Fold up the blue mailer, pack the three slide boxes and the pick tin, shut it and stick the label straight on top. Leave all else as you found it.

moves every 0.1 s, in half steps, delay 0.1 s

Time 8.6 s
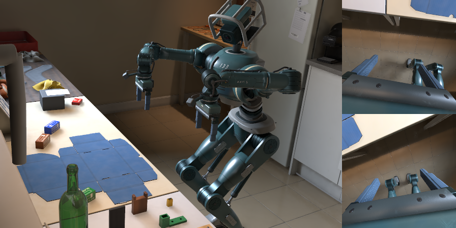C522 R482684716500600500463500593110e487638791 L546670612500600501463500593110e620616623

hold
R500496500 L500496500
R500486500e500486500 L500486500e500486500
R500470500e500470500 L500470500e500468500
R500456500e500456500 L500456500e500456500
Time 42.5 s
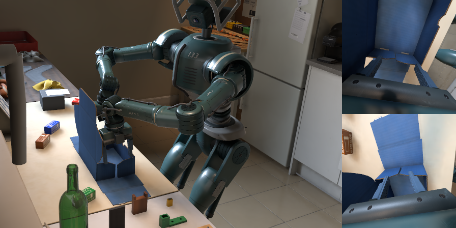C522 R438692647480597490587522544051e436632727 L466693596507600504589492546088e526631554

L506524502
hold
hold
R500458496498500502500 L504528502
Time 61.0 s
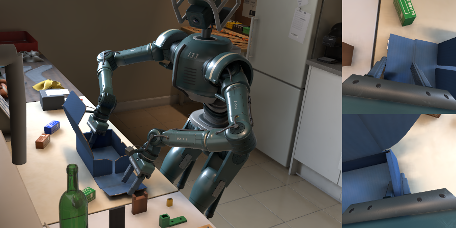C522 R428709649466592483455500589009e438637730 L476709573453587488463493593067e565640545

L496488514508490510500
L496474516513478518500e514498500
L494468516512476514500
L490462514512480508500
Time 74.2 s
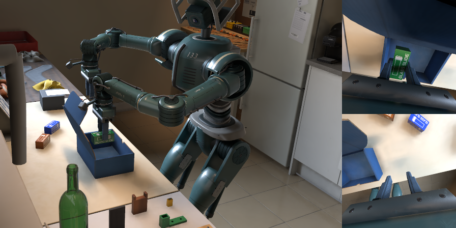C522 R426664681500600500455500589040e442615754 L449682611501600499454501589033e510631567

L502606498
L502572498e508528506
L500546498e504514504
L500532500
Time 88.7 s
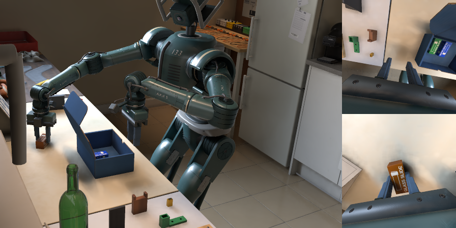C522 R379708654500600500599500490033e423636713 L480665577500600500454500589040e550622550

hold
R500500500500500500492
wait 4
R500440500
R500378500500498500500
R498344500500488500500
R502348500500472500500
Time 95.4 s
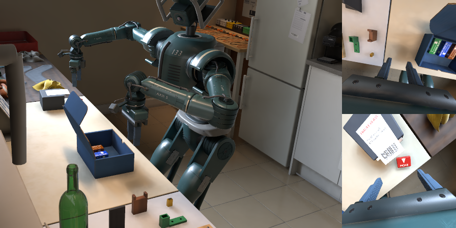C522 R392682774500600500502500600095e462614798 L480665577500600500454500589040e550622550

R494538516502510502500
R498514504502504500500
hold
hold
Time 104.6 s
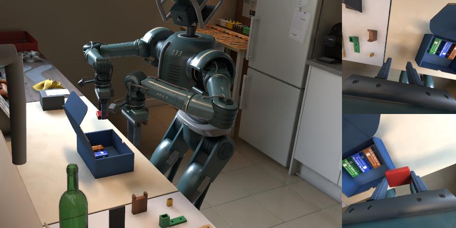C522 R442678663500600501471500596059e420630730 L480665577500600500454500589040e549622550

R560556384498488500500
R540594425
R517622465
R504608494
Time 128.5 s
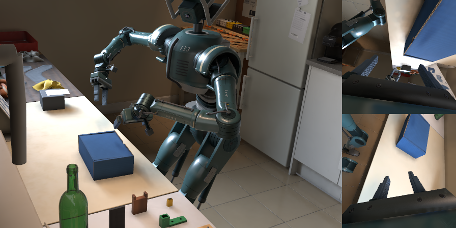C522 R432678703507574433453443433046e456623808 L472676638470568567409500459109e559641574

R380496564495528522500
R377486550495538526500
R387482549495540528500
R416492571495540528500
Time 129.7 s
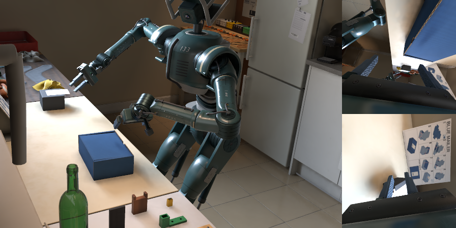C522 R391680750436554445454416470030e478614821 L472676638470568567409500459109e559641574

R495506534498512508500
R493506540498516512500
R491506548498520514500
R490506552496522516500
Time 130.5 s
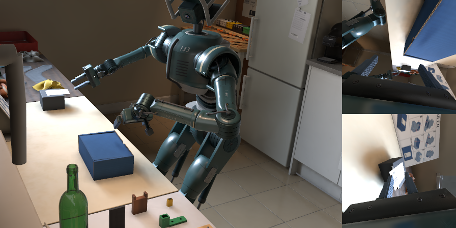C522 R388683768417540461463409483030e498638823 L472676638470568567409500459109e559641574

R498500512500502502500
hold
hold
hold
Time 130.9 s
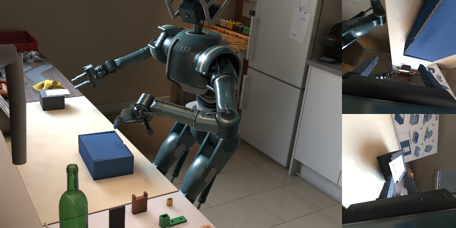C522 R387684775415538464465407485030e500638822 L472676638470568567409500459109e559641574

R494512498492480506500e462454507
R488522496482462515500e410418505
R486526500480458517500e376410490
R488520502482460517500e363428466
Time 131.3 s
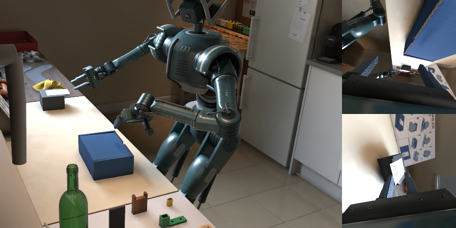C522 R386686775419531450472405486030e491630823 L472676638470568567409500459109e559641574

R488518500482460517500e352458440
R488520498481458519497
R484520490484466516500
R476514485490482512486e436544444
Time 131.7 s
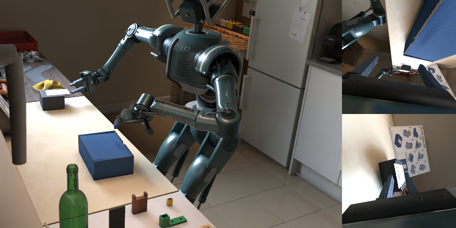C522 R383691775435514426487401493028e461621812 L472676638470568567409500459109e559641574

R474506485494496508500e475534473
R480502491498500504482
R488500494
hold
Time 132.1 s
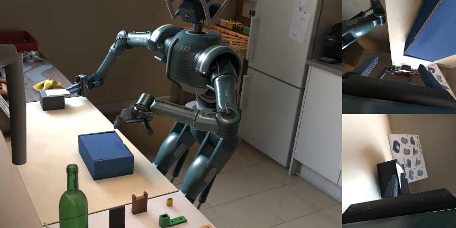C522 R379693772440506420494400497005e452628804 L472676638470568566409500459109e559641574

hold
hold
hold
R502496502 L490466488490506498500
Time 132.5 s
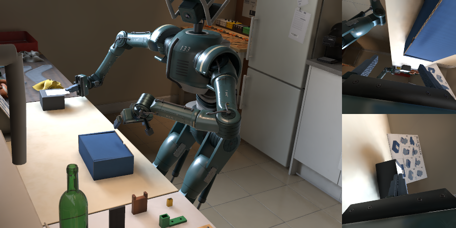C522 R378693772440506420494400497000e452628803 L472676638470568567409500459109e559641574

R506484500 L477438475476514497460
R515454482500502498500e550464549 L454458449458526493460
R529430459e578456566 L438502428444534490460
R542438427 L429528418436538488460
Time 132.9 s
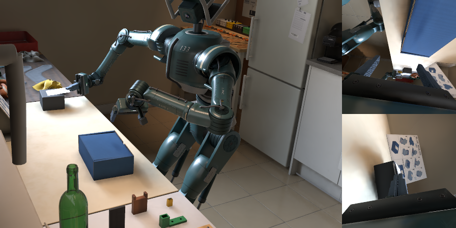C522 R380689771440506420493400497000e456624808 L467668632478579557405496468097e549637574

R555464400 L427538414434540488460
R561482388 L425540412432540488460
R563488388 L429534416436538490460
R563492388 L454520447458524495460
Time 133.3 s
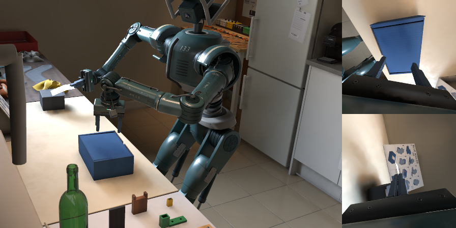C522 R389680755439506421493400497000e468619816 L454674617495597524400496495069e524631580

R563494390500498500500 L483508478484510498460
R563494390 L498504496496502500460
R561496390 L500502500500500500461
R559500394
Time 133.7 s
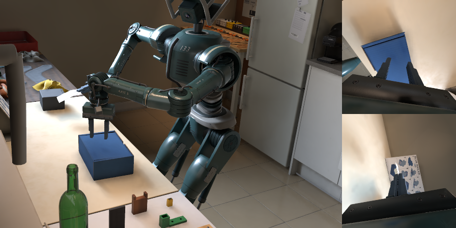C522 R403678729440506420493400497000e466619815 L446677608500600500401500510039e517629584

R557498396
R557498398
R555500400502498500500
R555500400
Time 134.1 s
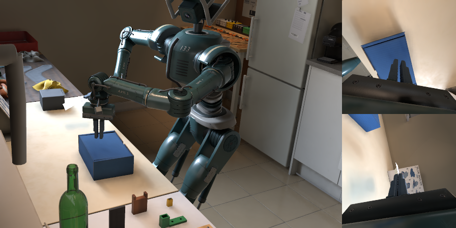C522 R416677707440506420493400497000e455625807 L446677608500600500400500510007e517629584

R553500402
R553500406e445544418
R549500408e451544411
R549498410e459544409
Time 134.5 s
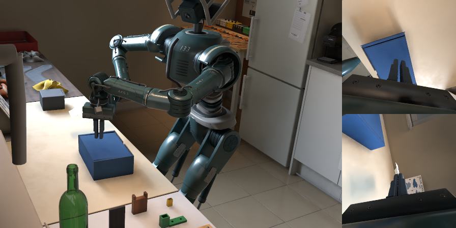C522 R427677686441507420493400497000e444634792 L446678608500600500400500510007e517629584

R547500415e469544409
R545500417500498500500e477542409
R546500419e485540408
R544500423e491536410
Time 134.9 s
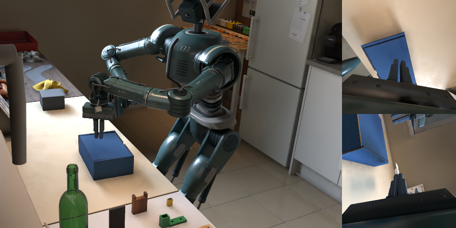C522 R437677668441507419493400496000e437643772 L446678608500600500400500510007e517629584

R542500427500500498500e497532414
R540500429e503530418
R538502433e510530424
R536502435e512526428
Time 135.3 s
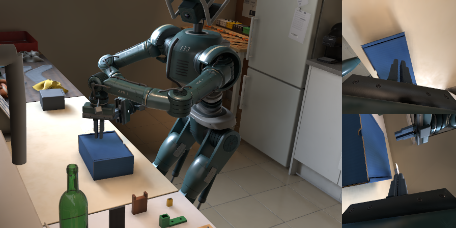C522 R445677654441508419492400496000e436650754 L446678608500600500400500510007e517629584

R534502439500498500500e514522434
R532502443e516518437
R530504447e518516443
R525512455
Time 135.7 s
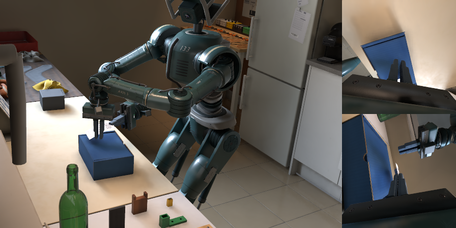C522 R454678638442508419492400496000e439655739 L446678608500600500400500510007e517629584

R519520467
R510516484
hold
R500500500
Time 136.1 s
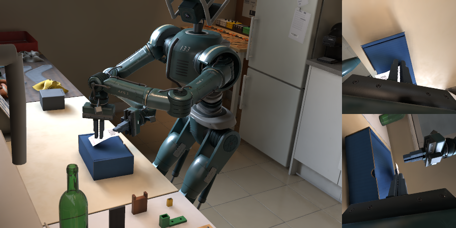C522 R458681631442508419492400496000e443659732 L446678608500600500401500510007e517629584

hold
hold
hold
R500508502502500498500 L487506524e484496510
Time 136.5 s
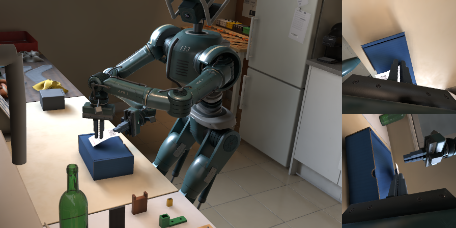C522 R458681631442508419492400496000e443659732 L446678608500600500401500510007e517629584

R502518504502500496500 L471510549
R500522504502502494500 L466514561
R500522500504502492500 L470518555
R502520498504500492500 L477528543
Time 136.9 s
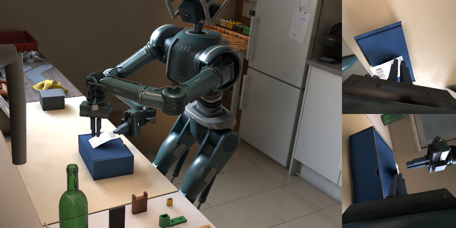C522 R458684632442510419489401495000e443660732 L442679616501600500401501510007e511629588

R502520500504498492500 L483536533
R500518502504500490500 L489542520
R498514500504500492500 L494542510
R500508500502500496500 L498534502
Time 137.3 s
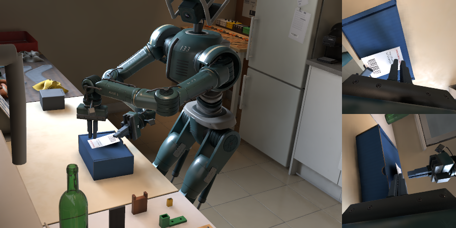C522 R458688632443516420483402493000e444661733 L438686623501600500400501510007e507633594

R500504500502500498500 L500526502
L500518500
L500514500
L500510498
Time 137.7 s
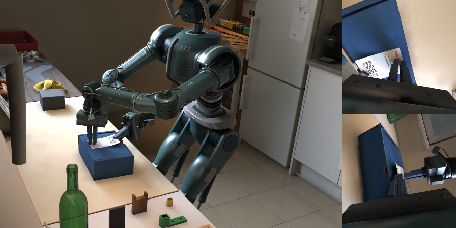C522 R458689632443519420481402491000e444661733 L437692624500600500401500510007e507636595

hold
hold
R502498502500500500511
R506494504e498496496
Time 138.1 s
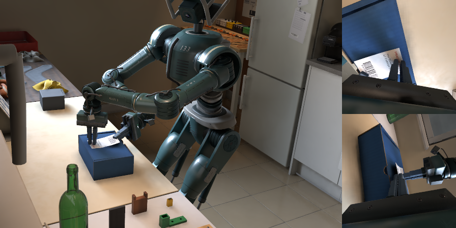C522 R458689632443518420481402491000e444661733 L437692624500600500401500510007e507636595

R524492511e502500494
R545494519 L500508498500500500500
R551496522502500496500
R545500519504500492500
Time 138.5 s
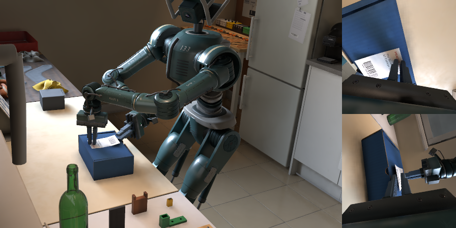C522 R463687634443518420481402491011e445662733 L437692624500600500401500510007e507636595

R530516513504500490500
R514532506506500490500 L502508500
R500538500504500492500e504506500 L510508504
R492532496502500494500 L522508507
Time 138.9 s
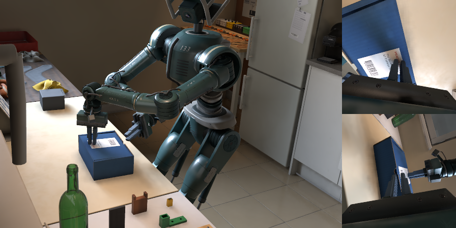C522 R470691637445524420475404488011e447665733 L437692624500600500401500510007e507636595

R492518496502500496500 L534510515e518500483
L545510519e521502481
L549510523
L553510524
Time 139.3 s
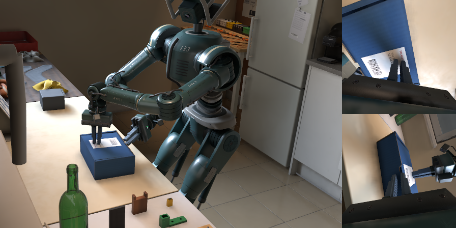C522 R469695636446527421472405487011e447665733 L443693626498600500401499510008e510636591

L553510524
L553510522
L549510521
R498502498 L543510519
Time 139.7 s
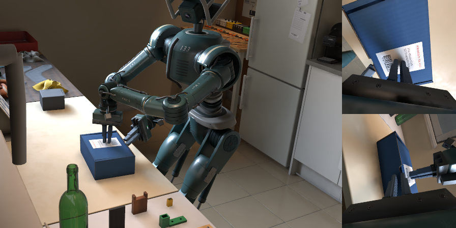C522 R469695636446527421472405487011e447665733 L451693630498600500401498510008e515637588

L528510513
hold
hold
hold
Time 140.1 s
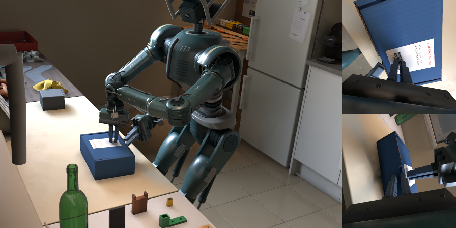C522 R469695636445527421472405487011e448665733 L457693632498600499401498510008e518638587

R513490518 L506460502
R523478539500500500540 L508414496502502496540e498458488
R520474555500500500540 L511394468500500500540e513446476
R504478560500500500540 L522410437500500500540e535452467
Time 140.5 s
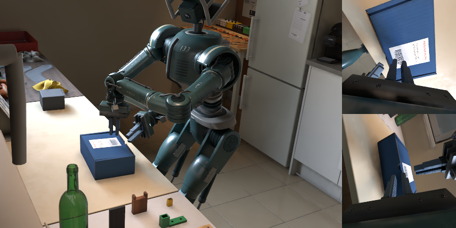C522 R472692642445527421472405487019e447666735 L458682632499600500401499511017e517634586

R488484562500500500536 L529434411500500498538e555462460
R480488567 L531452399
R476488569 L533462395
R476488563e482470563 L533468401
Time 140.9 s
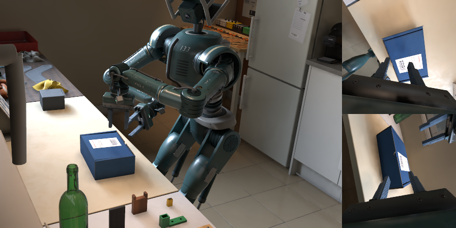C522 R469688656446527421471405487055e444663746 L464669613500600500401500511053e528626578

R483494539 L522480437
R492498514 L507492476
hold
hold
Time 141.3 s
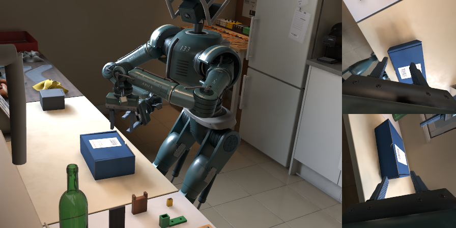C522 R466687663446527421472405487059e441659756 L468665602500600500401500511060e537623574

hold
hold
L500502500
R500502498
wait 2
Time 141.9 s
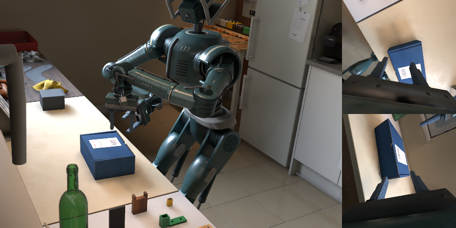C522 R466687662445527421472405487059e441659755 L468665602500600500401500511060e536624574

hold
hold
hold
hold
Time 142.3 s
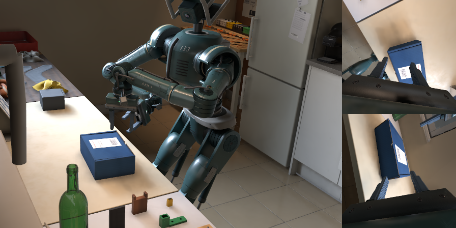C522 R466687662445527421472405487059e441659755 L468665602500600500401500511060e536624574

hold
hold
hold
hold
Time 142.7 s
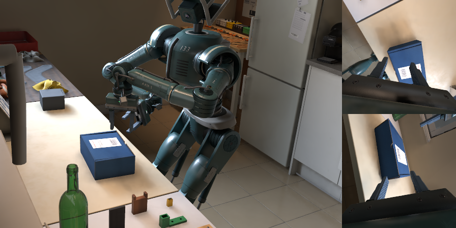C522 R466687662445527421472405487059e441659755 L468665602500600500401500510060e536624574

done
